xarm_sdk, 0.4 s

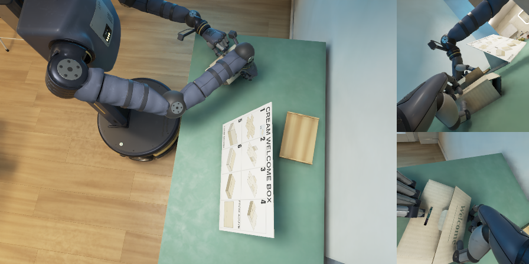R 578 1 37, -42 -15 -89, 79 42 -44, 29, tips 16 17 107, 16 78 108, 6 43 74, -10 40 66, -22 39 60. L 517 92 34, 54 -53 -65, -47 46 -76, 7, tips 17 -32 105, 18 -64 107, 7 -44 66, -10 -42 59, -22 -41 53. Base. Camera 500 -581 1121, -7 28 -96, 100 5 -5
right.set_servo_cartesian([578.1, 1.1, 37.3, -153.6, -3.4, 116.4])
right.set_gripper_position(259)
right.move_thumb(16.2, 16.5, 106.7)
right.move_index(15.9, 77.9, 107.7)
right.move_middle(6.1, 43.5, 74.0)
right.move_ring(-9.9, 40.2, 65.9)
right.move_little(-21.5, 38.9, 59.5)
left.set_servo_cartesian([516.8, 92.4, 33.9, -130.7, -0.2, -134.5])
left.set_gripper_position(61)
left.move_thumb(17.5, -31.8, 105.2)
left.move_index(17.9, -63.6, 106.9)
left.move_middle(6.5, -43.8, 66.5)
left.move_ring(-10.2, -41.6, 58.7)
left.move_little(-21.8, -40.7, 53.2)
base.move(0.0, 0.0, 0.0)

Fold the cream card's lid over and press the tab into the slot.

right.set_servo_cartesian([574.0, 7.8, 40.2, -149.7, -1.7, 110.3])
right.set_gripper_position(254)
right.move_thumb(15.4, 16.5, 106.7)
right.move_index(15.9, 76.4, 106.9)
right.move_middle(6.1, 43.5, 74.1)
right.move_ring(-10.0, 40.2, 65.2)
right.move_little(-21.3, 38.9, 59.6)
left.set_servo_cartesian([517.4, 92.2, 29.6, -131.0, -0.1, -134.4])
left.set_gripper_position(0)
left.move_thumb(17.7, -34.4, 104.6)
left.move_index(18.1, -59.8, 106.5)
left.move_middle(6.5, -43.8, 66.4)
left.move_ring(-10.5, -42.1, 59.2)
left.move_little(-21.4, -40.6, 53.1)
